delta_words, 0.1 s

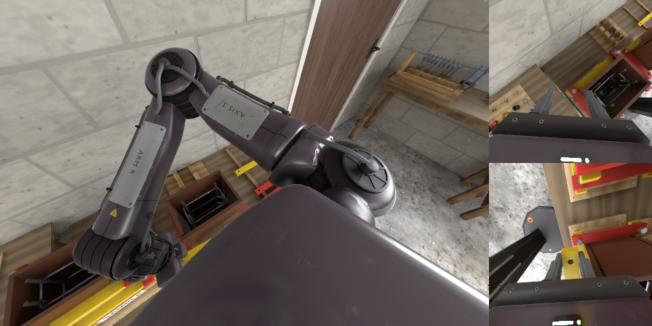R -185 566 58, 6 100 3, -48 0 88, 30. L -671 396 8, 8 87 49, 99 0 -17, 60. Base. Camera 810, 0 80 60, 100 -1 0

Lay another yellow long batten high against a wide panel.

R down 11 away 14 tipnear 2 ccw 6 tipleft 2 close 28 L right 1 up 1 away 2 tipaway 0 B500500500
